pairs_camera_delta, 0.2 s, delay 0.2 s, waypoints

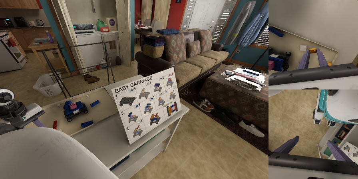R 250 225 110, 0 79 62, -82 -35 45, 128. L -450 227 472, 0 79 61, -45 54 -71, 30. Base. Head 35 38. Camera 530, 0 -79 -61

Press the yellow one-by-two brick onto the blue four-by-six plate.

R: position x=+0 y=+0 z=+0 | L: position x=+14 y=-41 z=+10 rotation rx=+0.0 ry=-9.2 rz=-7.2 grip=-30 | base forward=-1 left=+0 turn_left=+0.0 | head pan=-0.4 tilt=+0.1
